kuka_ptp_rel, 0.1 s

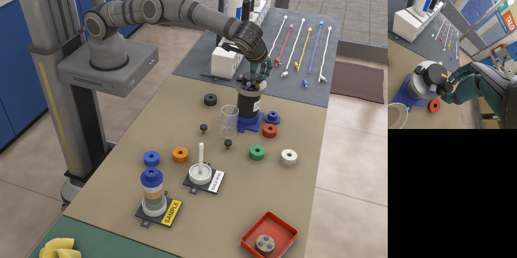R joints 7 61 -19 35 54 84 -89, 629 -23 201, 0 0 -100, 37 93 0, 32, tips 13 17 104, 18 61 105, 3 62 105. Torso joints 520. Base. Camera 783 -994 830, -27 70 -66, 93 37 1

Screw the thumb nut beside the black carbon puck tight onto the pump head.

SET_thumb({thumb_x -0.1, thumb_y 1.0, thumb_z 0.0})
SET_index({index_x 0.0, index_y -1.4, index_z 0.0})
SET_middle({middle_x 0.0, middle_y -1.5, middle_z 0.0})
